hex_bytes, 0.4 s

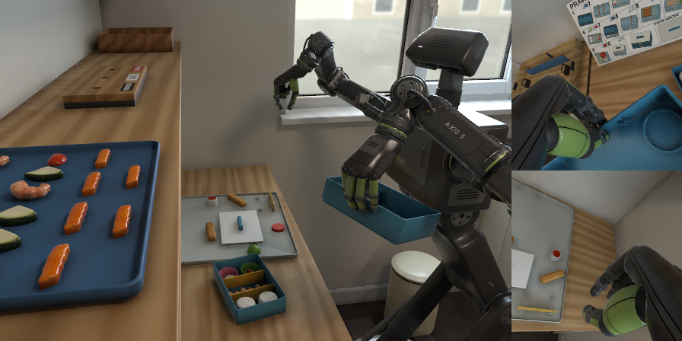R 97 365 1382, 0 100 -1, -97 0 24, 4, tips 15 33 124, 16 61 125, 6 44 74, -10 40 66, -21 39 59. L 201 390 746, 4 100 2, 82 -4 57, 0, tips 16 -40 124, 21 -52 125, 5 -53 125, -12 -51 121, -28 -51 109. Base. Camera 740, 0 40 92, 100 0 0

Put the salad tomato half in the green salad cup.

80180A804800800800F46800800800800800800800800800800800800800800800B2C659AE46C980090DFFF800800800800800800800800800800800800800800800800800800
